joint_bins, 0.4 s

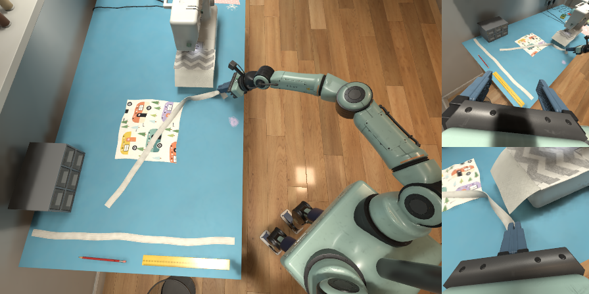R joints 24 81 51 50 115 -24 -15, 704 -123 791, 65 36 -67, 49 -87 -1, 2. L joints 43 -37 -26 134 42 52 76, 172 410 1118, 81 -3 -59, -7 -100 -5, 94. Torso joints 340. Camera 285 237 1646, 25 -20 -95, -67 -74 -2

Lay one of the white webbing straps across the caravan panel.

131 134 132 124 129 128 119 0 128 128 128 128 128 128 128 255 128
